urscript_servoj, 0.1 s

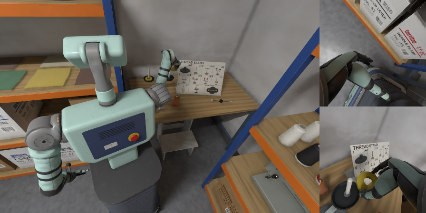R joints 42 20 46 113 21 -137 93, 427 -571 1054, 39 -6 -92, -9 -100 3, 36, tips 14 6 104, 13 71 105, 5 38 53. L joints -10 18 -5 53 94 -47 30, 195 262 505, 6 -90 -43, -42 -42 81, 81, tips 13 10 103, 18 -89 104, 3 -89 105. Torso joints 264. Base. Camera -426 37 1657, 61 -36 -70, -46 -89 6
servoj([0.7362, 0.3536, 0.8026, 1.9639, 0.3596, -2.3840, 1.6300]) # right
rq_move(141) # right
set_thumb([0.014, 0.006, 0.104]) # right
set_index([0.013, 0.071, 0.105]) # right
set_middle([0.005, 0.038, 0.053]) # right
servoj([-0.1766, 0.3117, -0.0960, 0.9214, 1.6420, -0.8142, 0.5315]) # left
rq_move(0) # left
set_thumb([0.013, 0.010, 0.103]) # left
set_index([0.018, -0.089, 0.104]) # left
set_middle([0.003, -0.089, 0.105]) # left
set_torso([0.264])
set_base([0.000, 0.000, 0.0000])

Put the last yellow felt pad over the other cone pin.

servoj([0.8074, 0.3804, 0.7656, 1.8809, 0.3666, -2.3561, 1.6055]) # right
rq_move(190) # right
set_thumb([0.015, 0.015, 0.104]) # right
set_index([0.013, 0.062, 0.105]) # right
set_middle([0.005, 0.038, 0.052]) # right
servoj([-0.1772, 0.3117, -0.0960, 0.9226, 1.6416, -0.8139, 0.5321]) # left
set_base([0.000, 0.000, 0.0002])
